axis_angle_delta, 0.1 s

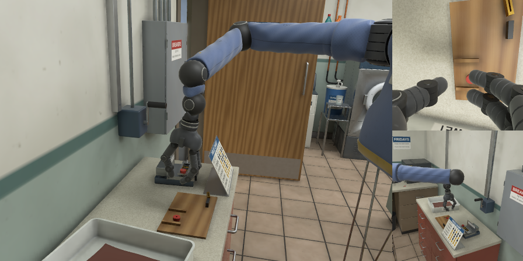R 711 -279 158, 18 -1 -98, -93 32 -18, 28, tips 0 -26 177, 15 25 178, -15 25 178. Camera 676 745 650, -2 -95 -30, -100 1 3

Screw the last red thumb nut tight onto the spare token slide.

position: 0.3 3.1 -2.4; rotation: -0.05 0.42 0.90 13.5; gripper: 2.8; thumb: 0.0 0.0 0.0; index: 0.0 0.0 0.0; middle: 0.0 0.0 0.0
